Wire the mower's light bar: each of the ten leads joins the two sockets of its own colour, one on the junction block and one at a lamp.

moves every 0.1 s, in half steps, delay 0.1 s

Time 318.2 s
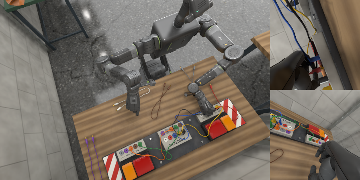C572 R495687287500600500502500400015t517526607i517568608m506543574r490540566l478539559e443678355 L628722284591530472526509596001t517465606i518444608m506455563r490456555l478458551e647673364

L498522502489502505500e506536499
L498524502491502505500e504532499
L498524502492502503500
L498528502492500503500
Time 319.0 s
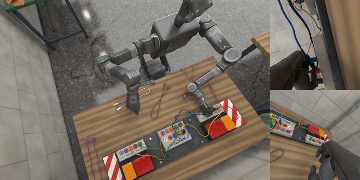C572 R495686287500600500502500400015t517526607i517568608m506543574r490540566l478539559e443678355 L628725284589531467525527593000t512463606i518443608m507455563r490456555l478458551e649681365

L500528502506502501500
L500528502506502503500
L500528502506502503500
L498522502510502499500
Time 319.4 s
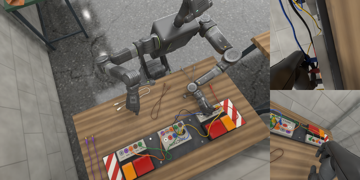C572 R495687287500600500502500400015t517526607i517568608m506543574r490540566l478539559e443678355 L628725284588533466525528593000t511463605i518443608m507455563r490456555l478458551e650681365

L498514502519500490500
L498506502524500485500
L496498501525500481500
L496496501520500485500
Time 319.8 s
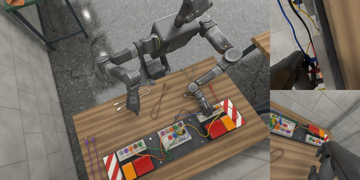C572 R495687287500600500502500400015t517526607i517568608m506543574r490540566l478539559e443678355 L628725284590532470526516595000t514463606i518443608m507455562r490456555l478458551e649679365

hold
L496504501503500496500
L496512501494500499500
L496516501494500501500
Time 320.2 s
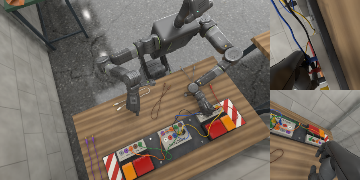C572 R495686287500600500502500400015t517526607i517568608m506543574r490540566l478539559e443678355 L628724285591530472526510596000t516464606i518443608m507455562r490456555l478458551e649678364

hold
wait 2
Lt507475482i506526480m500500501r500501501
Lt505486492i503514490m500501505r500500503l501500503
Lt504501499i500498498m500501506r500502508l501502506
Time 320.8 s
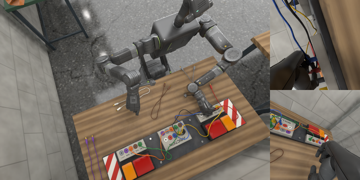C572 R495686287500600500502500400015t517526607i517568608m506543574r490540566l478539559e443678355 L628724285591531471526514596000t514464606i518443608m507455563r490457556l478459551e649679364

Lt503508502i499492499m499502508r500502506
Lt503509503i498491500m499501509
Lt502509503i499493500m499499509r500500502l500500502
Lt500502499i499495500m499498507r500500502
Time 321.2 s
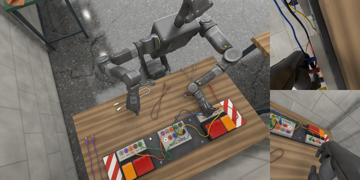C572 R495687287500600500502500400015t517526607i517568608m506543574r490540566l478539559e443678355 L628725285591531471526514596008t517470607i518436607m507458571r490459562l478461557e649679364

Lr500500502l501500502
L496502501506502499500m499498503
L496494499516502504500t500499500i500500501r500501501e500482502
L498486500521502509500i500501501r500501501l500500501
